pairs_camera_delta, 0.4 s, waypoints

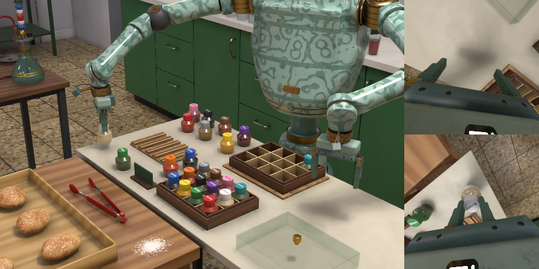R -347 -30 2098, 1 91 42, -31 -40 86, 32. L 373 124 1667, 0 91 41, -87 -20 46, 110. Base. Camera 916, 0 -91 -41

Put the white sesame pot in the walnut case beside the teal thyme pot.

R: position x=+74 y=-34 z=-47 rotation rx=-0.1 ry=+0.0 rz=-0.1 grip=-10 | L: position x=+0 y=+0 z=-1 rotation rx=+0.0 ry=+0.0 rz=+0.1 | base forward=+0 left=+0 turn_left=+0.0
